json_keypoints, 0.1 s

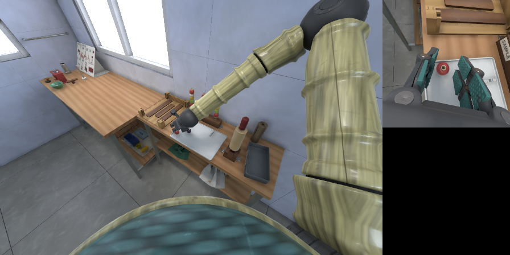R 689 25 83, 57 30 -77, 47 -88 1, 40. Head -6 46. Camera 131 -8 641, 69 -7 -72, -10 -99 0
{"arm": {"points": [621.0, -10.2, 175.0, 675.2, 51.8, 82.6, 703.6, -1.2, 83.3]}, "head": [-0.100, 0.800]}

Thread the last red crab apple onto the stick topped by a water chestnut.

{"arm": {"points": [624.2, -9.7, 167.8, 678.4, 52.2, 75.5, 706.8, -0.8, 76.1]}}
